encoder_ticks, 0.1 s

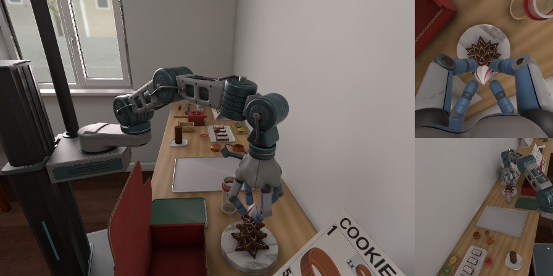R joints 27 35 55 46 0 79 -50, 461 -533 148, 0 0 -100, 98 -18 0, 38, tips 0 -29 158, 29 0 158, 0 29 158, -29 0 157. Torso joints 573. Base. Camera 190 -887 540, 33 85 -42, 94 -35 2
2350,2443,2673,2566,2043,2952,1476,38,0,-29,158,29,0,158,0,29,158,-29,0,157,573,0,0,2048

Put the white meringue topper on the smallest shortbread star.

2360,2430,2664,2554,2043,2973,1479,44,0,-32,158,31,0,158,0,31,158,-31,0,157,573,0,0,2048
